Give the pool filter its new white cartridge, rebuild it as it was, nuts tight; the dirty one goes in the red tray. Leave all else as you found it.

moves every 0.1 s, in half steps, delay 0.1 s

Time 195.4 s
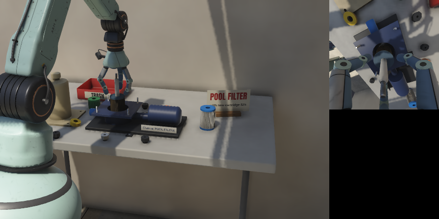C523 R456626602500600500592500538067t500459647i536520647m464521647e431513537

R500516500t500506500i496498500m504498500
R500506500t500506500i496497500m505497500
Rt500506500i496497500
Rt500501500i496497500m504497500
Rt500502499i499500500m501500500
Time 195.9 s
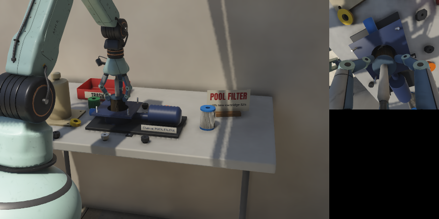C523 R455630602500600500592500539053t500467647i530517647m470517647e432514539

Rt500507498i493496498m507496498
Rt500513496i487493495m513493495
Rt500516495i482490493m517490493
hold
R502496501i484490494
R502488501
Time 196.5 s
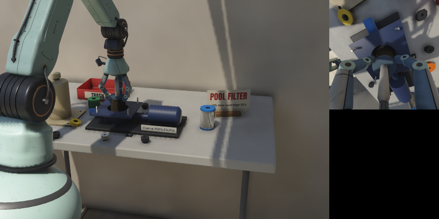C523 R455630602500600500592500539049t500468647i529517646m471516646e432514539

R502474501
R502454501
R502430501
R502406501
R502390501
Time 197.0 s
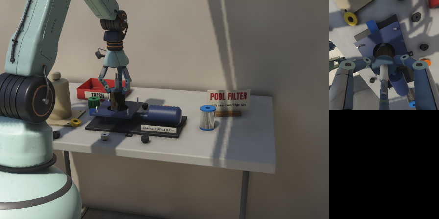C523 R455621602500600500592500539049t500468647i528517646m471516646e430511535

R502386501
R502384501
R500384503
R497404519501500498500
R488448548504500498500
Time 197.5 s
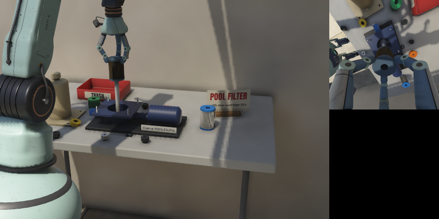C523 R456591602500600500592500538049t500468647i528517646m471516646e426505525

R479492572508500499500i485489494
R476526585508500499500
R476542585510500498500
R476550585510500498500
R476550582511500499500
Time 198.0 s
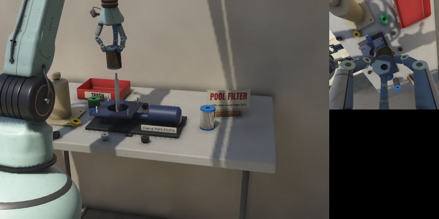C523 R451589620501600506592496538049t500468647i529517646m472516646e427510535

R476552582511500499500
R476552582511500499500
R477550584511500499500
R477550584511500499500
R476552582511500499500
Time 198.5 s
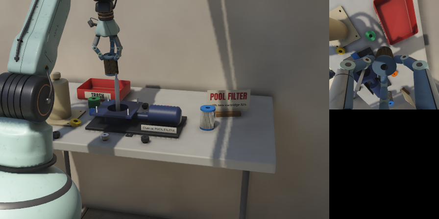C523 R445603643502599515592492538049t500468647i529517646m472516646e427523551

R477552584511500499500
R477550584511500499500
R479546575510500498500
R484536558507500498500
R490522536506500500500
